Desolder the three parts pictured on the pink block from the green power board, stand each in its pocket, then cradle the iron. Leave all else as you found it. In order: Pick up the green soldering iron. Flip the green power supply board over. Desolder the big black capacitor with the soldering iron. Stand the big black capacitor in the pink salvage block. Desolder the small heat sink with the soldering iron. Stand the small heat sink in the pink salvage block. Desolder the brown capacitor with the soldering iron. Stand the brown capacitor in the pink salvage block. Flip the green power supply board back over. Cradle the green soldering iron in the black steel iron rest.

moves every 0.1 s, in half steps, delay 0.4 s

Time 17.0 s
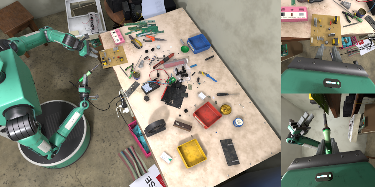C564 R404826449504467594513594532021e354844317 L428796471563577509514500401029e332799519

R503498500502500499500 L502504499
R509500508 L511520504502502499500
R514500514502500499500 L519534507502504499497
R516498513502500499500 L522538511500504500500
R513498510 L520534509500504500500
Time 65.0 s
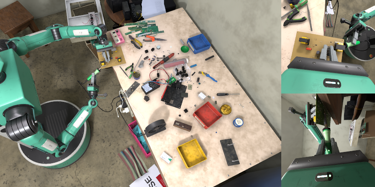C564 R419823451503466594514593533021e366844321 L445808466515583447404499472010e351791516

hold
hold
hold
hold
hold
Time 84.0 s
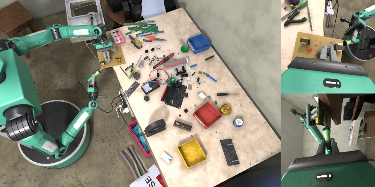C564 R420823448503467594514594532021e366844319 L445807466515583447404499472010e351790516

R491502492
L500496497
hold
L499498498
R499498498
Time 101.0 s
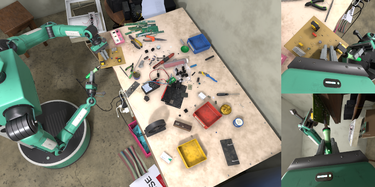C564 R416823455504467594514594533021e365844324 L443808471539584462430500428009e338791521

hold
hold
hold
hold
hold
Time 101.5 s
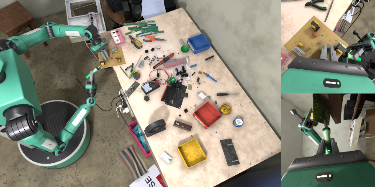C564 R416823455504467594514594533021e365844324 L443808471539584462430500428009e338791521

hold
hold
hold
hold
hold
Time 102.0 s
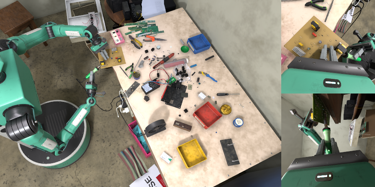C564 R416823455504467594514594533021e365844324 L443808471539584462430500428009e338791521

hold
hold
hold
hold
hold
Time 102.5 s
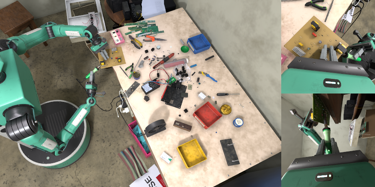C564 R416823455504467594514594533021e365844324 L443808471539584462430500428009e338791521

hold
hold
hold
hold
hold
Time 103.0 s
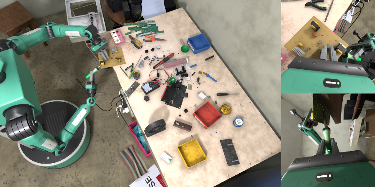C564 R416823455504467594514594532021e365844324 L443808471539584462430500428009e338791521

hold
hold
hold
hold
hold
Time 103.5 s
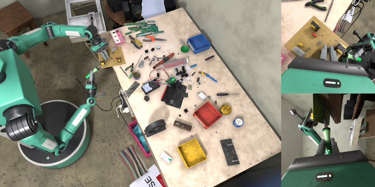C564 R416823455504467594514594532021e365844324 L443808471539584462430500428009e338791521

hold
R499498498
R499502498
R497504497 L499496498502500499505
R496504495
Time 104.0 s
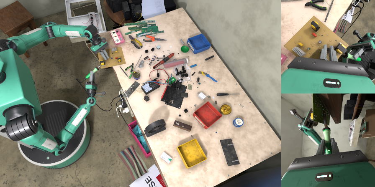C564 R416823455504467594514594532021e365844323 L443808471539584462430500428009e338791521

R495506494 L499496498500500500500
R494506492 L500494497
R491504492
R491502492 L499494498
hold
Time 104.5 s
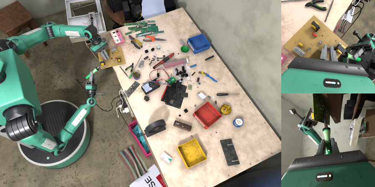C564 R415824454503466594514593533021e363844324 L443808471539584462430500428009e338791521

hold
hold
hold
R493498485 L499470498
R487500472 L500444503
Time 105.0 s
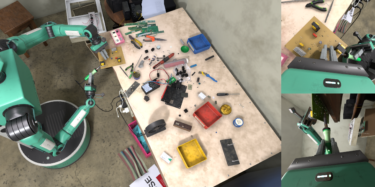C564 R414826453503466594514593533021e361844323 L443807471539584462430500428009e338790522

R482498460 L505446522
R479500455 L512462549500496500500
R476500449 L519478583500494500500
R474500446 L527490608500492500500
R474500444e466490456 L530496618499490498500
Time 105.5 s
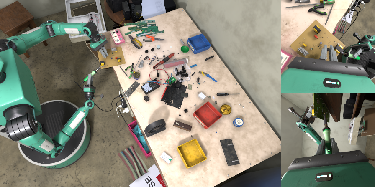C564 R412826448504466594514593533021e359844318 L444799473539584462430500428009e340787523

R475500445e466488456 L529496619500490497500
R475500448500498500500e470488457 L526494616502492499500
R475500448 L527496610502492499500
R480500454 L524498592502492499500
R482500463 L519502573502494499500
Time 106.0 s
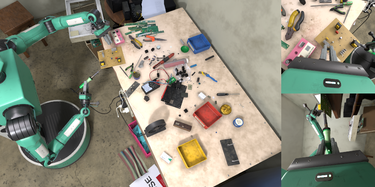C564 R406826435504467594514593533021e352842307 L450796499542583463435499424009e340782525

R487498472 L514504558502496499500
R491498479 L510506544500496500500
R495498488 L505504522
hold
hold
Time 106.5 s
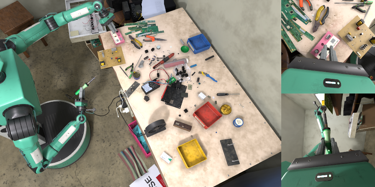C564 R400827422503467594514594532021e343838295 L457797527545583466440500420009e345776525

R499498498
hold
L503500495
L517506486
L526512478502500499500
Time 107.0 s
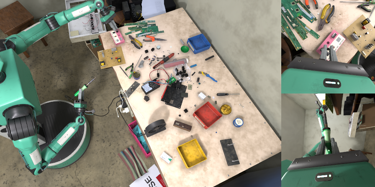C564 R400827421503467594514593533021e343838294 L458798530545583466441499419009e346776525

L525514477
L517514483
L510514490
L502514496
L499506498
